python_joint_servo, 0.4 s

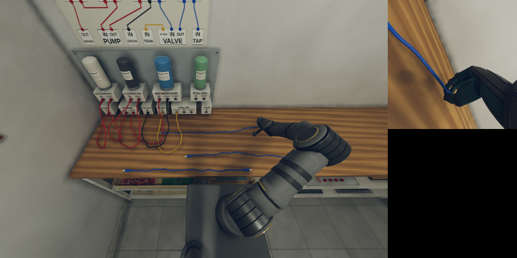R joints 57 49 30 98 4 -14 -60, 556 -284 877, 20 -37 -90, 98 5 20, 9, tips 11 29 104, 21 50 106, 6 50 105. Torso joints 573. Base. Head 0 52. Camera 15 156 1538, 61 0 -79, 0 -100 0
arm.servo_j([1.002, 0.860, 0.528, 1.719, 0.069, -0.238, -1.041])
arm.gripper.move(0.009)
arm.move_thumb(0.011, 0.029, 0.104)
arm.move_index(0.021, 0.050, 0.106)
arm.move_middle(0.006, 0.050, 0.105)
torso.move(0.573)
base.move(0.000, 0.000, 0.000)
head.move(-0.001, 0.909)

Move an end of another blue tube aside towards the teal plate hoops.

arm.servo_j([1.002, 0.857, 0.528, 1.722, 0.070, -0.239, -1.041])
arm.gripper.move(0.000)
arm.move_thumb(0.014, 0.043, 0.099)
arm.move_index(0.019, 0.040, 0.102)
arm.move_middle(0.005, 0.044, 0.102)
base.move(0.000, -0.056, 0.000)
